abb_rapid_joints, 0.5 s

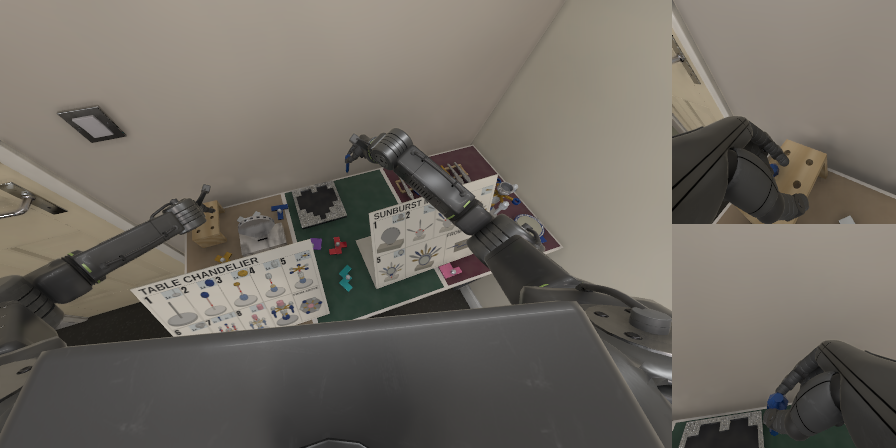R joints 39 29 -46 93 27 -56 75, 621 -88 285, 17 54 -82, 95 -30 0, 7, tips 13 25 104, 13 53 106, 5 37 56, -8 35 50, -18 34 44. L joints 37 58 -68 92 12 -59 133, 548 380 170, 42 -19 -89, -41 -91 0, 20, tips 13 -17 105, 13 -62 105, 5 -37 62, -9 -34 55, -18 -33 50. Torso joints 909. Base. Head -5 61. Camera 119 -5 781, 48 -4 -88, -9 -100 0
T_ROB_R: MoveAbsJ [38.9,28.8,-45.6,92.6,26.9,-56.3,75.2], vmax, fine, tool0;
T_ROB_R: g_MoveTo 7.4;
T_ROB_R: Set_thumb [13.3,25.0,104.5];
T_ROB_R: Set_index [13.1,53.2,105.7];
T_ROB_R: Set_middle [5.5,36.7,55.6];
T_ROB_R: Set_ring [-8.3,35.3,49.8];
T_ROB_R: Set_little [-18.5,34.3,44.5];
T_ROB_L: MoveAbsJ [37.1,58.2,-68.1,92.2,11.9,-59.0,133.4], vmax, fine, tool0;
T_ROB_L: g_MoveTo 20.0;
T_ROB_L: Set_thumb [12.9,-16.7,104.6];
T_ROB_L: Set_index [13.1,-61.9,105.0];
T_ROB_L: Set_middle [5.0,-36.7,62.2];
T_ROB_L: Set_ring [-8.6,-33.7,55.4];
T_ROB_L: Set_little [-18.1,-32.6,49.9];
Set_torso [908.5];
Set_base [0.0,0.0,0.0];
Set_head [-4.9,60.9];

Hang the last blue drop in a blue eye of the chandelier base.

T_ROB_R: MoveAbsJ [38.9,28.8,-45.6,92.5,26.8,-56.2,75.2], vmax, fine, tool0;
T_ROB_R: g_MoveTo 0.0;
T_ROB_R: Set_thumb [13.9,30.3,103.3];
T_ROB_R: Set_index [13.8,46.9,103.8];
T_ROB_R: Set_middle [5.5,36.8,55.3];
T_ROB_R: Set_ring [-8.3,35.4,49.9];
T_ROB_R: Set_little [-17.9,34.3,45.0];
T_ROB_L: MoveAbsJ [33.9,55.1,-66.8,75.6,9.8,-54.1,142.9], vmax, fine, tool0;
T_ROB_L: g_MoveTo 19.9;
T_ROB_L: Set_thumb [12.8,-16.8,104.6];
T_ROB_L: Set_index [13.0,-61.9,105.0];
T_ROB_L: Set_middle [4.7,-36.8,61.5];
T_ROB_L: Set_ring [-8.7,-33.6,55.5];
T_ROB_L: Set_little [-17.9,-32.7,49.7];
